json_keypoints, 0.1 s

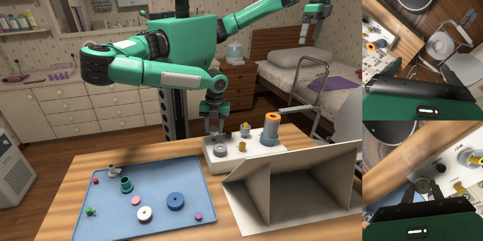R 496 -228 129, -1 0 -100, 80 61 0, 43. L 597 212 414, 0 0 -100, 0 100 0, 110. Base. Camera 927 -697 579, -69 49 -53, 62 78 -8
{"right": {"points": [496.9, -228.1, 249.4, 471.2, -246.7, 129.5, 521.3, -208.6, 129.3]}, "left": {"points": [597.1, 212.5, 534.0, 596.9, 277.5, 414.0, 596.9, 147.5, 414.0]}, "base": [0.0, 0.0, 0.000]}

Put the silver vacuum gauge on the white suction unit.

{"right": {"points": [496.9, -228.4, 237.4, 473.5, -245.3, 117.5, 519.1, -210.6, 117.4]}, "left": {"points": [596.9, 212.3, 534.0, 596.9, 277.4, 414.1, 596.9, 147.4, 414.0]}}
